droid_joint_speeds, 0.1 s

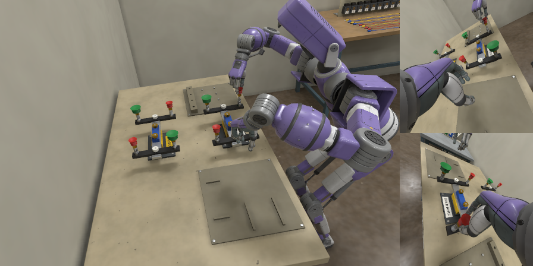R joints 138 76 -86 129 103 -66 5, 419 -190 161, 0 0 -100, 65 76 0, 14, tips 16 27 124, 16 66 125, 6 45 63, -10 44 56. L joints 133 65 -80 94 118 -80 -35, 506 247 196, 0 0 -100, -38 93 0, 42, tips 15 -18 124, 24 -75 126, 6 -75 125, -10 -40 66. Torso joints 346. Base. Camera 706 982 825, -5 -80 -60, -99 13 -9

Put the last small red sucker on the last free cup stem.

[-0.04, 0.02, 0.00, -0.04, 0.06, 0.01, -0.17, 1.00, 0.000, 0.000, 0.000, 0.000, 0.000, 0.000, 0.000, 0.000, 0.000, 0.000, 0.000, 0.000, 0.00, 0.00, 0.00, 0.00, 0.00, 0.00, 0.00, 0.57, 0.000, 0.000, 0.000, 0.000, 0.000, 0.000, 0.000, 0.000, 0.000, 0.000, 0.000, 0.000, 0.000, 0.000, 0.000, 0.00]
